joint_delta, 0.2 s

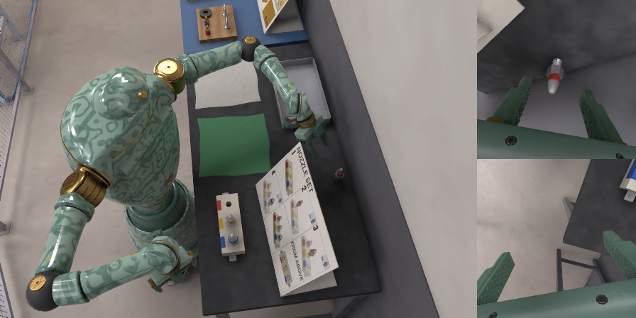R joints 130 65 -111 117 -111 112 -141, 415 -313 215, -1 0 -100, 43 90 0, 110. L joints 91 60 -88 95 88 -63 45, 621 326 126, 57 -14 -81, 23 97 -1, 59. Torso joints 315. Base. Camera 756 -468 1402, -26 42 -87, 89 46 -4

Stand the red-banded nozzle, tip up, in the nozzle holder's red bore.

R500500500500500500500500 L497406506385465503544500
